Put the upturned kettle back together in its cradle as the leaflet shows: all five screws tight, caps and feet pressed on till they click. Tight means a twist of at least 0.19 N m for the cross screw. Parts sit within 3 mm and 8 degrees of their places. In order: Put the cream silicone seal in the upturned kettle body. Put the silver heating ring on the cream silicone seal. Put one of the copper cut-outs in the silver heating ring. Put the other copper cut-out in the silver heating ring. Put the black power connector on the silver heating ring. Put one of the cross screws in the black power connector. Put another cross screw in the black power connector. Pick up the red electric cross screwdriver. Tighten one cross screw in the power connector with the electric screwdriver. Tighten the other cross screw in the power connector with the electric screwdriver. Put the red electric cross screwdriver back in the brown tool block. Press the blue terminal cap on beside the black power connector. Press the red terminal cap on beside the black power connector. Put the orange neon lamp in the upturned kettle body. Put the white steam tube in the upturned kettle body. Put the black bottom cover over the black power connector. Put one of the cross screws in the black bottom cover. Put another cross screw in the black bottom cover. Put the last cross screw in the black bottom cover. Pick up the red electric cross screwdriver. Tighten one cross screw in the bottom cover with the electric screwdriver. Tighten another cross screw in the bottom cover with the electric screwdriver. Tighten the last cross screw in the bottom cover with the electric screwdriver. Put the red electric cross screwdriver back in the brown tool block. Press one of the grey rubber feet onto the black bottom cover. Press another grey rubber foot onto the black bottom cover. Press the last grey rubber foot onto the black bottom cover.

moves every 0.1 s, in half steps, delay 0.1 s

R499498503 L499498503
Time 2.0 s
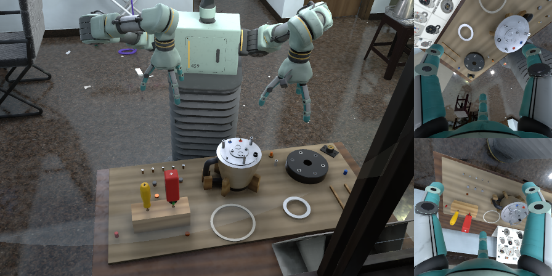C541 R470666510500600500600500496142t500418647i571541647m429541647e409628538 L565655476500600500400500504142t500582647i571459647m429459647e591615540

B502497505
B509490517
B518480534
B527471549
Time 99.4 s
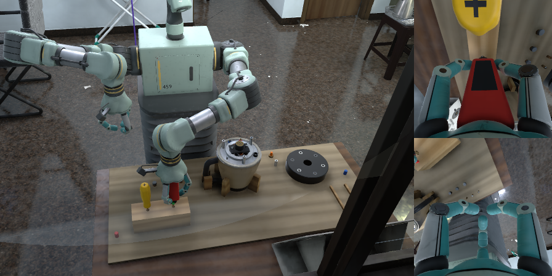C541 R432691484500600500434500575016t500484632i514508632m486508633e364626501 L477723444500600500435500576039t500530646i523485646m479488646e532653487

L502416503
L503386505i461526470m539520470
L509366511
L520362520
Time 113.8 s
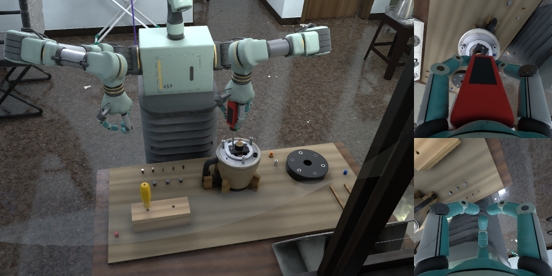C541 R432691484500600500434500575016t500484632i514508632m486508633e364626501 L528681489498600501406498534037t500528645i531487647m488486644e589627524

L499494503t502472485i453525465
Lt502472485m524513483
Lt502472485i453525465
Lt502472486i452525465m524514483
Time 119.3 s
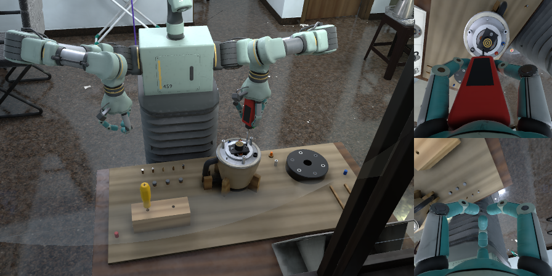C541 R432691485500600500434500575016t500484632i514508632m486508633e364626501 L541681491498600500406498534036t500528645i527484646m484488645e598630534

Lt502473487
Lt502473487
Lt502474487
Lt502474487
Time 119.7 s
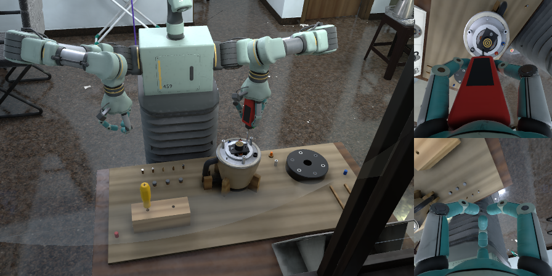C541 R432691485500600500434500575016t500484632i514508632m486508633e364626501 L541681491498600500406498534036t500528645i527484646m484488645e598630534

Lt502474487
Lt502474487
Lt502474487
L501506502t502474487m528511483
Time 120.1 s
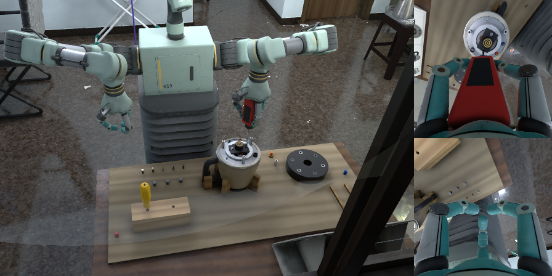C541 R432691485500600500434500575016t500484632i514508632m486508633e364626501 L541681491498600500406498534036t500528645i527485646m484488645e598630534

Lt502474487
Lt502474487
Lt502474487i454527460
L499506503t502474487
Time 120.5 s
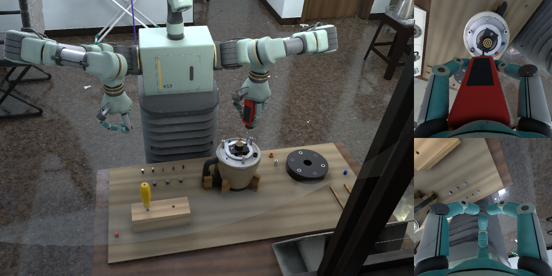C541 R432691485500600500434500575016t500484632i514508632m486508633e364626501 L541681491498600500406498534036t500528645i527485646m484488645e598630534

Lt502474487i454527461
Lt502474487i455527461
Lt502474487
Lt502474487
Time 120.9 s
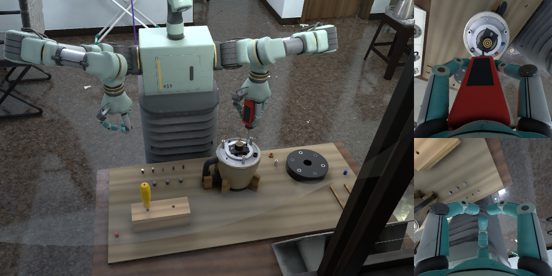C541 R432691485500600500434500575016t500484632i514508632m486508633e364626501 L541681491498600500406498534036t500528645i527485646m484488645e598630534

Lt502474487
L500506504t502474487
Lt502474487
Lt502474487
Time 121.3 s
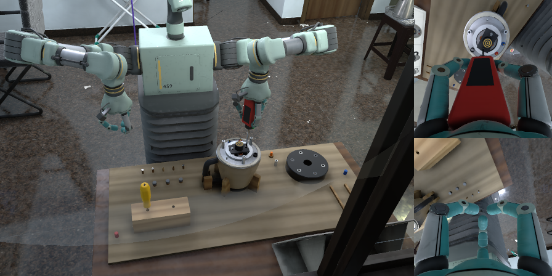C541 R432691485500600500434500575016t500484632i514508632m486508633e364626501 L541681491498600500406498534036t500528645i527485646m484488645e598630534

L501506502t502474487i455527462
Lt502474487
Lt502474488
Lt502474488i455527461
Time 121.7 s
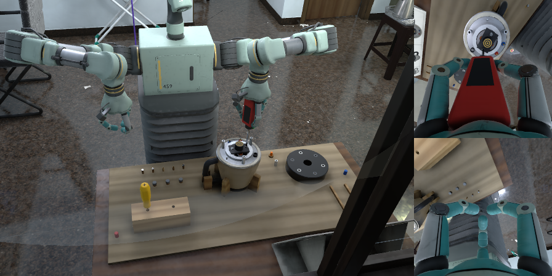C541 R432691485500600500434500575016t500484632i514508632m486508633e364626501 L541681491498600500406498534036t500528645i527485646m484488645e598630534

Lt502474488
Lt502474487
L500506504t502474487
Lt502474487
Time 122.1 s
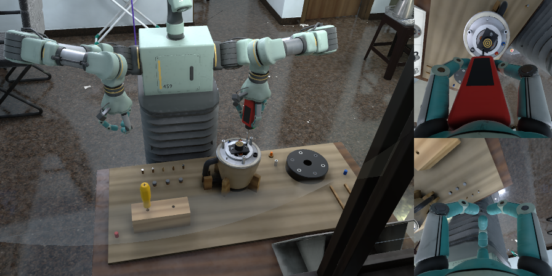C541 R432691485500600500434500575016t500484632i514508632m486508633e364626501 L541681491498600500406498534036t500528645i527485646m484488645e598630534

Lt502474488m528510484
L499506503t502474488i455527462
Lt502474488
Lt502474488
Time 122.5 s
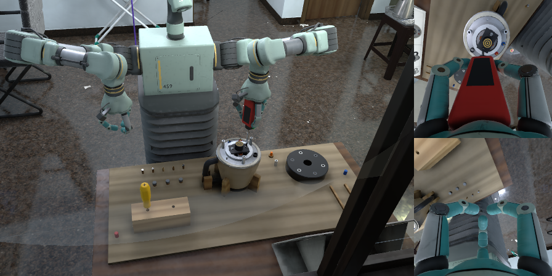C541 R432691485500600500434500575016t500484632i514508632m486508633e364626501 L541682491498600500406498534036t500528645i527485646m484488645e598631534

L501506502t502474488
Lt502474488
Lt502474488
Lt502474488i455527461
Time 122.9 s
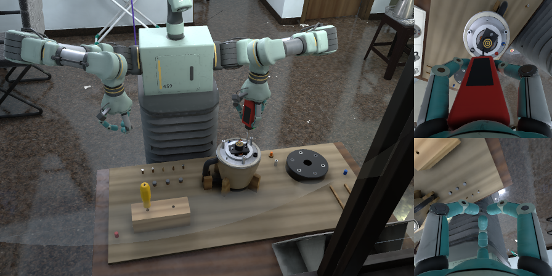C541 R432691485500600500434500575016t500484632i514508632m486508633e364626501 L541682491498600500406498533036t500528645i526484646m484488645e598631533

Lt502474488i455528460
Lt502474487i455529459
Lt501474488i459531461m532506483
L502506506t501474488i462533462m535503483
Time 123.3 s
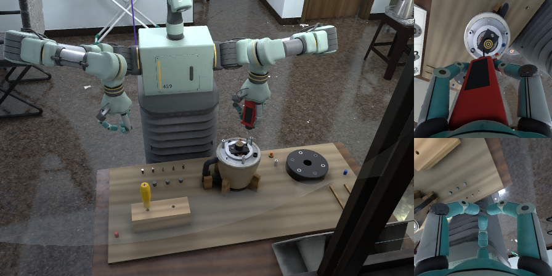C541 R432691484500600500434500575016t500484632i514508632m486508633e364626501 L541682491498600499405498532036t500528645i519480645m479492645e598631534

Lt501474487i464533462m535502482
Lt501474487i464534462
Lt501474487i464534463m535501483
Lt501474487i465535463m536500483
hold
Lt501473487i466535464m536499483
L502506506503502501500
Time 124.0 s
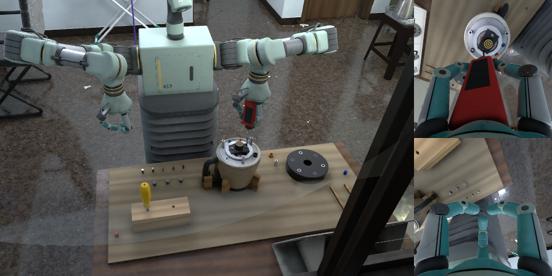C541 R432691484500600500434500575016t500484632i514508632m486508633e364626501 L541682491497600499405498531036t500528645i520480645m479492645e598631534

L499504506503492501500t501473487i466536464
L499500506502480499500
L499500506502470499500t501473487i467537464m535499483
L499500506502464499500
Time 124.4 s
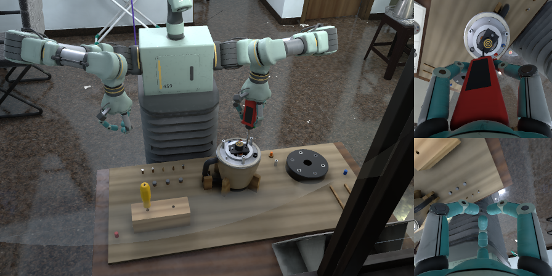C541 R432691484500600500434500575016t500484632i514508632m486508633e364626501 L541682491497600500403497525036t500528645i521481645m480490646e598631534

L499500506500460500500
L499500503500460500500
L498500501500458500500t501472486m530503484
L498500501500460500500
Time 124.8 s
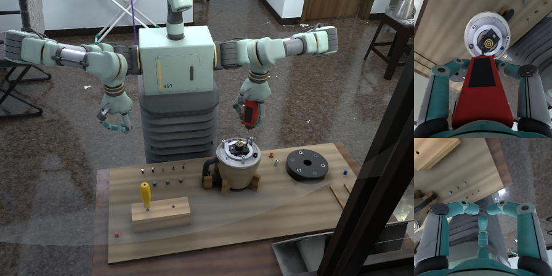C541 R432691485500600500434500575016t500484632i514508632m486508633e364626501 L541682492498600500400498504036t500528645i527485646m485487645e599631533

L498498501498470501500t501472486i460532464m527504485
L500496500
L500492500
L500490500
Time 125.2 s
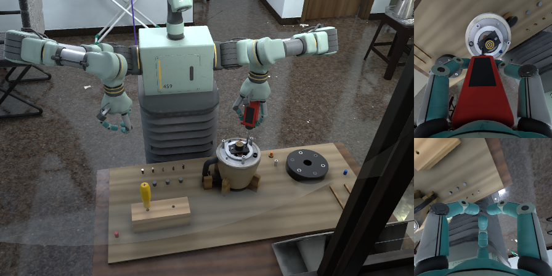C541 R432691484500600500434500575016t500484632i514508632m486508633e364626501 L541682492497600500401497489036t500528645i527485646m485487645e599632533

hold
hold
Lt501472486m526504486
hold
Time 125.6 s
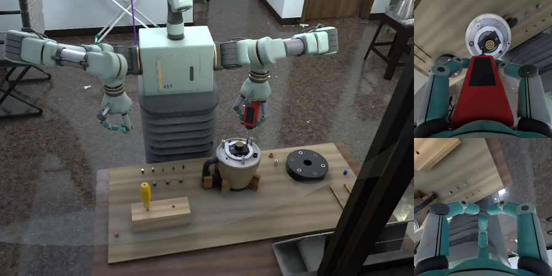C541 R432691484500600500434500575016t500484632i514508632m486508633e364626501 L541681492497600500401497489036t500528645i527486646m486487645e599631534

hold
L499476503t501472486m525505486
L494458499499502498500t501472486
L472444482499512498500t501472486
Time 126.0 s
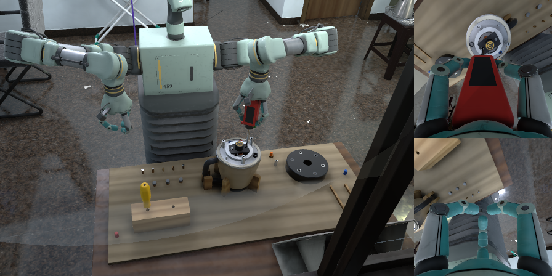C541 R433691484500600500434500575016t500484632i514508632m486508633e364626501 L541679492497600499401497489036t500528645i528486646m486487645e598630534

L444446464499524498500t501472486
L417466444498536501500t501472486i459531464
L398490429498544501500t501472486
L391516422498548501500t501472486m525506486
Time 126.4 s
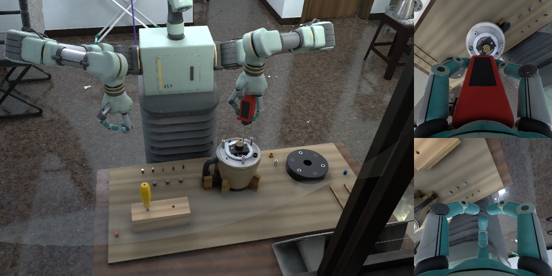C541 R433691485500600500434500575016t500484632i514508632m486508633e364626501 L533673486498600499400498501036t500528645i528486646m486487645e589625525

L389532419498550501500t501472486
L390542420498550501500t501472486
L390548423497550502500t501472486
L391552425496548500500t501472486
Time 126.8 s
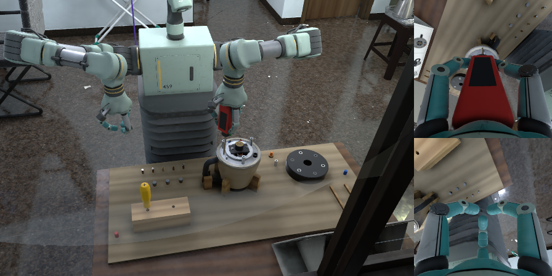C541 R432691484500600500434500575016t500484632i514508632m486508633e364626501 L516678472497600500404497527036t500528645i528486646m486487645e574626511

L393556424496548500500t501472486
L395560424496548500500t501472485i459530464
L395562424497548502500t501472485
L399564427497546502500t501472485
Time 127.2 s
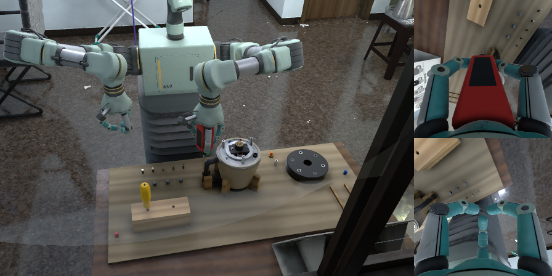C541 R432691484500600500434500575016t500484632i514508632m486508633e364626501 L499687460497600499414498551036t500528645i528486646m486487645e557631499

L403564429497544502500t501472486m524507486
L415562438497540502500t501472486
L427556449497534502500t501472485
L448544462497526502500t501472485
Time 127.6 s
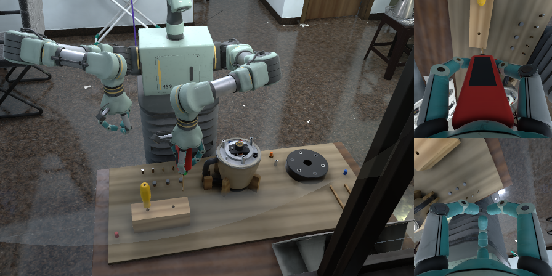C541 R432691484500600500434500575016t500484632i514508632m486508633e364626501 L483699447496600500430498571036t500528645i527486646m486488645e541638492

L466534476496516500500t501472485
L483520487497510499500t501471485
Lt501471485
Lt501471485
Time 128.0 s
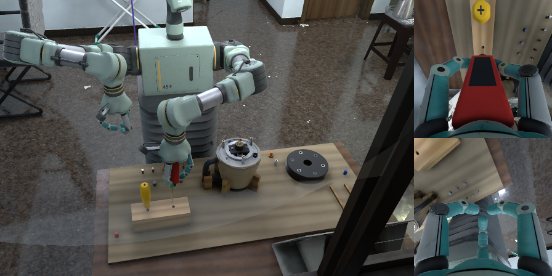C541 R432691484500600500434500575016t500484632i514508632m486508633e364626501 L479704444496600499436499576036t500528645i528486646m486488645e535642490

Lt501472485
Lt501471485m524508486
Lt501471485
Lt501471485
Lt501471485
Lt501471485i458530464
Lt501471485
Lt501471485
Lt501471485
Lt501471485
Lt501471485
L502494503t501471485i458529464
L505494504t501471485m524508486
Lt501471485
Lt501471485
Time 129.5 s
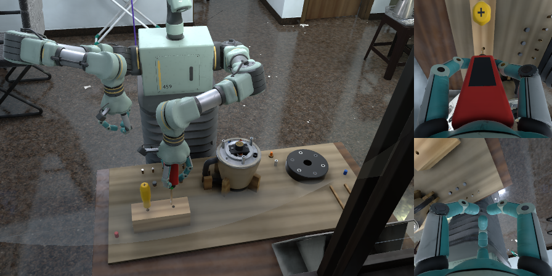C541 R432691484500600500434500575016t500484632i514508632m486508633e364626501 L479704444496600499436499577036t500528645i527485646m485488645e535642490

Lt501471485
Lt501471485
Lt501471485
Lt501471485
Lt501471485m524509486
Lt501471485
Lt501471485
Lt501471485
Lt501471485
Lt501471485
Lt501471485
Lt501471485
Lt501471485
L502502503t501471485
L503514505503500498500t501471485
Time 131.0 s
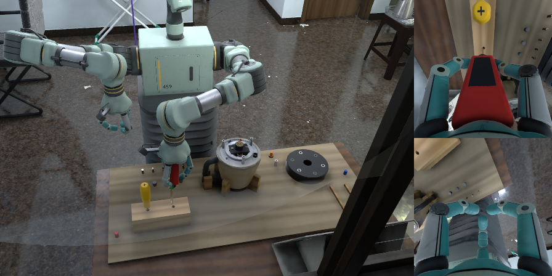C541 R432691484500600500434500575016t500484632i514508632m486508633e364626501 L479704444496600499436499577036t500528645i527485646m485488645e535642490

L503530505505500497500t501471485
L503546505t501471485
L502554503t501471485
L502560503t501471485
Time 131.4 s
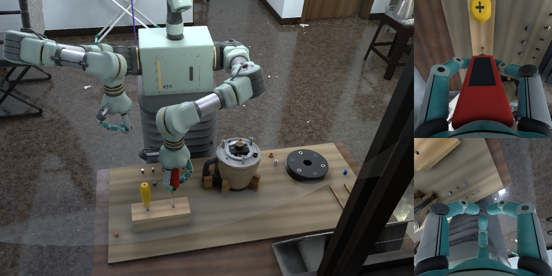C541 R432691484500600500434500575016t500484632i514508632m486508633e364626501 L479710444498600501436498577036t500528645i527485646m485488645e535646489

L502558503t501471485
L502556503t501471485
L502546503t501471485
L502538503t501471485
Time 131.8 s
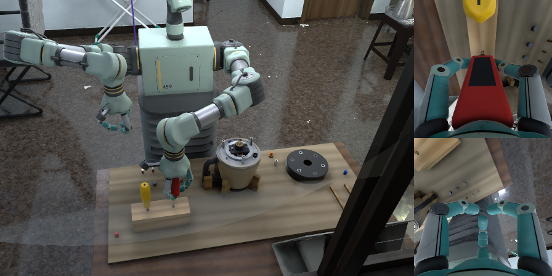C541 R432691484500600500434500575016t500484632i514508632m486508633e364626501 L479721444498600501436498577036t500528645i527485646m485488645e535651487

L502524503t501471485
Lt501471485
Lt501471485
Lt501471485m524509486
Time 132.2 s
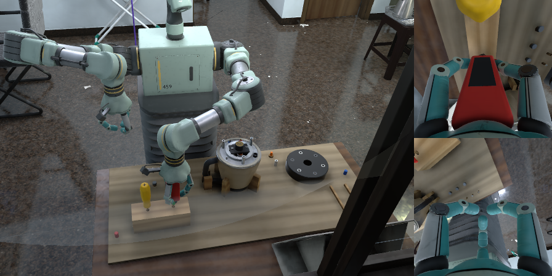C541 R432691484500600500434500575016t500484632i514508632m486508633e364626501 L479723444498600501436498577036t500528645i527485646m485488645e535654487

Lt501471485
Lt501471485
Lt501471485
L502496503t501485494i475517487m513505494
Lt500499500i499500500m501500500
Lt500501500i501500500m499499500
Lt500502500i502500500m498498500
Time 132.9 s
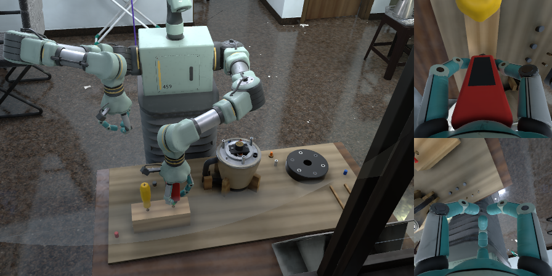C541 R432691484500600500434500575016t500484632i514508632m486508633e364626501 L479723444498600501436498577040t500530646i529484646m484488646e535654487

L501496502t500503500i502500500m497498500
Lt500508500i506497500m489494500
Lt500516501i511493500m481491501
Lt500511501i508495500
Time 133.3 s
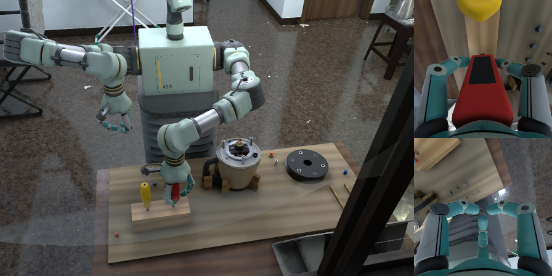C541 R432691484500600500434500575016t500484632i514508632m486508633e364626501 L479723444498600501436498577064t500543646i537479647m470481647e535654487

Lt500504501i503497500m489496500
hold
Lt500499500
L502496503
Lm499500500
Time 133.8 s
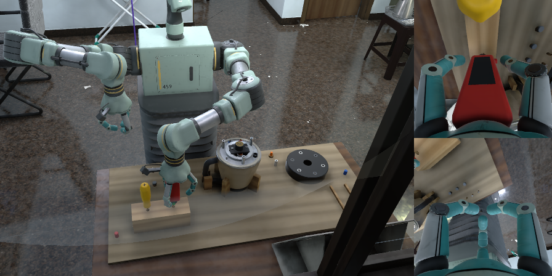C541 R432691484500600500434500575016t500484632i514508632m486508633e364626501 L479723444498600501436498577071t500544647i538478647m463478646e535654487

hold
L502482503
L502466503
L502434503
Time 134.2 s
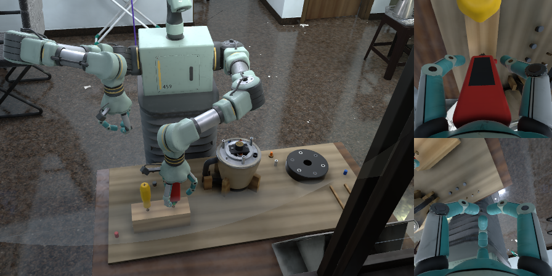C541 R432691484500600500434500575016t500484632i514508632m486508633e364626501 L479722444498600501436498577071t500544647i538478647m462478646e535652487

L502406503
L501380502
L502366503
L515370509
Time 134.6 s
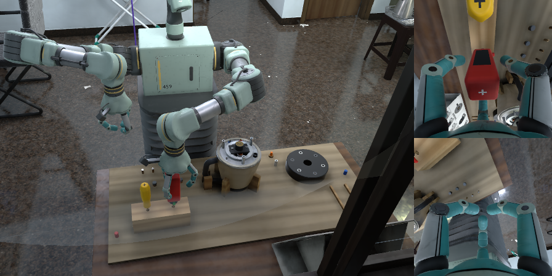C541 R432691484500600500434500575016t500484632i514508632m486508633e364626501 L479706444498600501436498577071t500544647i538478647m462478646e534643490

L534382516
L557410523
L572438528
L571466526
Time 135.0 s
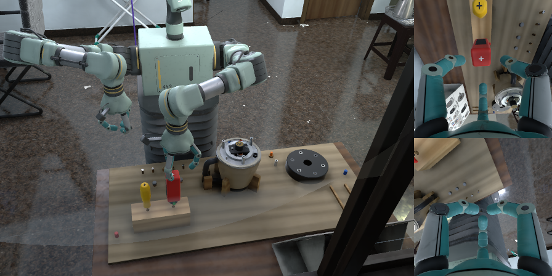C541 R432691484500600500434500575016t500484632i514508632m486508633e365626501 L485690446498600501436498577071t500544647i538478647m462478646e539632494

L561482521
L540490515
hold
hold
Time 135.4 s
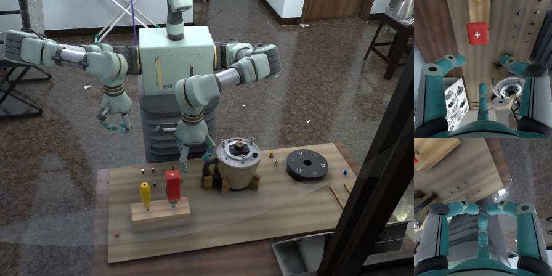C541 R432691484500600500434500575016t500484632i514508632m486508633e364626501 L493688449498600501436498577071t500544647i538478647m462478646e547630496

hold
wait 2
Lt500501500m499499500
Lt500508502i506497502m493496502
Lt500517503i518490503m482489503
